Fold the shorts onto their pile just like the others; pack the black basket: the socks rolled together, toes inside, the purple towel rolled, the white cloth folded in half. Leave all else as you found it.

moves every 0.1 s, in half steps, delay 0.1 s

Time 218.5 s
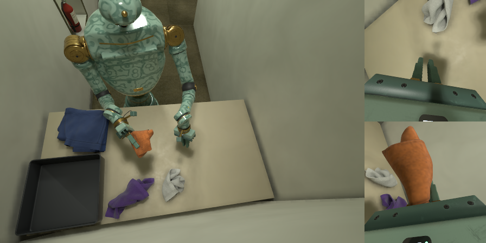C565 R469713310564509423484404476015e402749404 L530755327517590461418535545013e534733413

hold
B500499501
B500498503
B499497506
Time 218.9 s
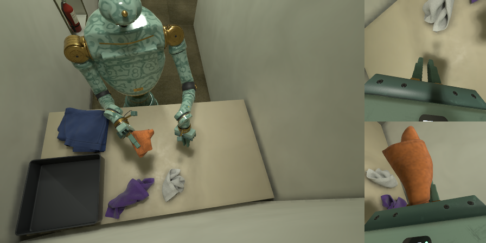C565 R469713311564509424484404476015e402749404 L530755327517590461417535544013e534733414

B498496508
B498495510
B498494512
B498493513
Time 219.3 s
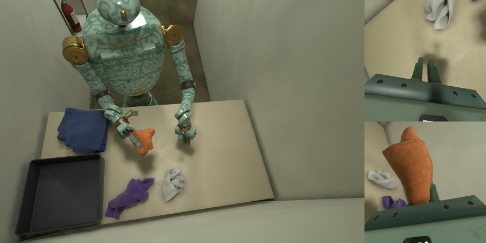C565 R471713312566509425485404475015e401749403 L531755330518590461416535542013e533733416

B498492515
B498492516
B497492517
B497491517
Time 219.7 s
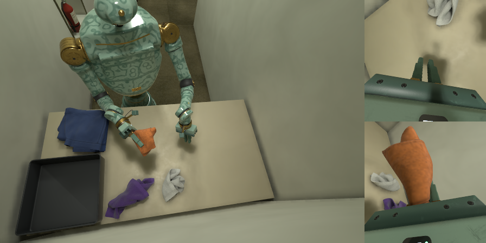C565 R474713313569509428486404474015e400749401 L533755334520590462415535538013e531733420

B497491517
B497492517
B497492517
B498492515
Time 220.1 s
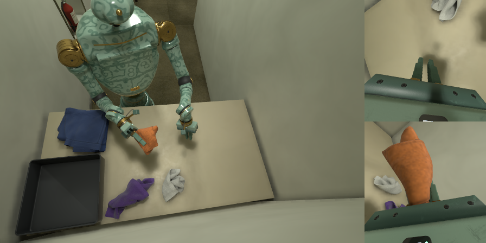C565 R477713314573509432487404474015e398749399 L535755339522590463413535534013e529733425

B498493514
B498494512
R501500502500500500505 B498494511
B499495509
